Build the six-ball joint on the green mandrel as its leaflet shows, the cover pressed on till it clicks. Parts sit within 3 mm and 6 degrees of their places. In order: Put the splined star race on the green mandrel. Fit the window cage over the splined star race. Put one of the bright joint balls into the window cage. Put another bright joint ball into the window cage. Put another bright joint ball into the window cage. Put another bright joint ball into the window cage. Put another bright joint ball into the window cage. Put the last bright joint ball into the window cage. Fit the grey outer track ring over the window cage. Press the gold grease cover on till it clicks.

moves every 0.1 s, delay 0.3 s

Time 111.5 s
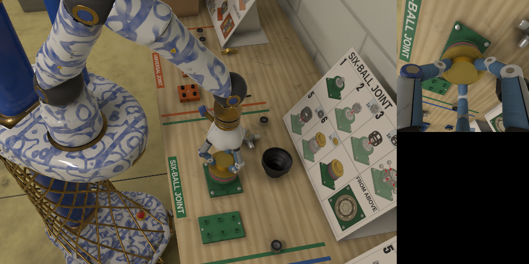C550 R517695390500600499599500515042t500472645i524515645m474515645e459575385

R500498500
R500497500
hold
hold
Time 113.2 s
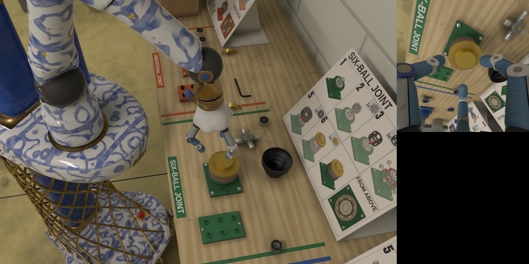C550 R511678391517598496597483516069t500457646i536521646m463522647e441565395

R491490501499500493500
R495495501
R498499500500500499500
hold
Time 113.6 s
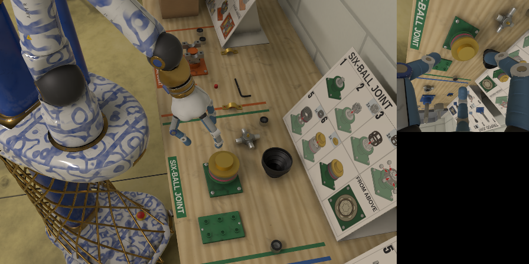C550 R504671393535593492593466516079t500452646i541524647m459524647e423561414

hold
hold
hold
hold
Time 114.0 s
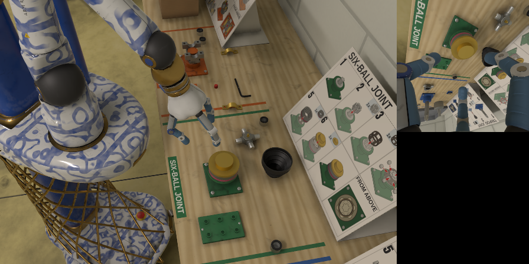C550 R503670393537593492592464516079t500452646i541524647m459524647e420561417

hold
hold
hold
hold
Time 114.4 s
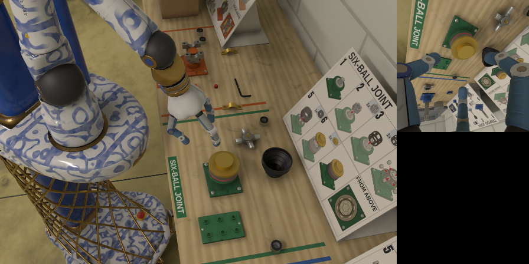C550 R503670393537593492592465516079t500452646i541524647m459524647e420561417

hold
hold
hold
hold
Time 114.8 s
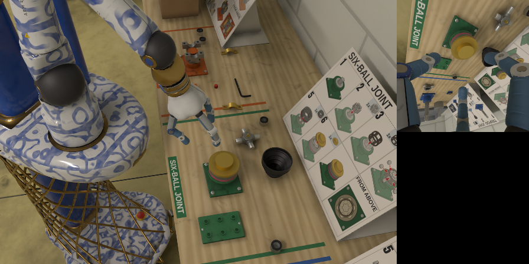C550 R503670393537593492592465516079t500452646i541524647m459524647e420561417

done
